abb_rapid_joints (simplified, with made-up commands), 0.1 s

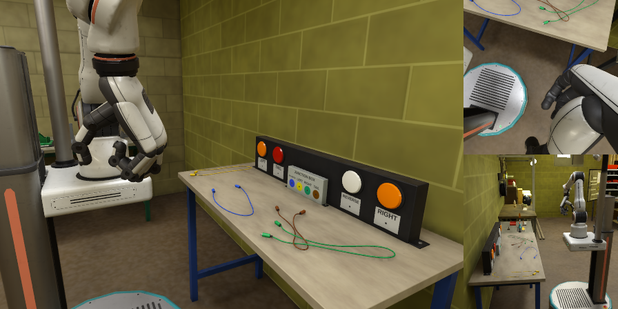R joints 89 13 100 -26 98 -105, 45 -408 292, -52 37 -77, 81 -7 -58, 34, tips 22 26 169, 23 101 159, 9 62 106, -14 57 94, -30 55 85. Torso joints 526. Base. Camera 23 -972 452, 44 87 -24, 89 -45 1
MoveAbsJ [89.5,12.8,99.6,-25.6,98.4,-104.6], v10, fine, tool0;
g_MoveTo 34.0;
Set_thumb [22.1,26.2,168.6];
Set_index [23.5,101.0,158.7];
Set_middle [8.5,61.9,105.6];
Set_ring [-14.2,57.4,94.3];
Set_little [-30.1,55.2,84.7];
Set_torso [525.7];
Set_base [0.0,0.0,0.0];

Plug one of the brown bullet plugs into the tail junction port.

MoveAbsJ [81.7,11.9,102.7,-29.7,93.7,-90.6], v400, fine, tool0;
g_MoveTo 26.8;
Set_thumb [22.1,29.2,160.6];
Set_index [24.5,91.0,156.7];
Set_middle [8.6,62.2,105.9];
Set_ring [-14.3,57.5,94.2];
Set_little [-30.4,55.1,84.3];
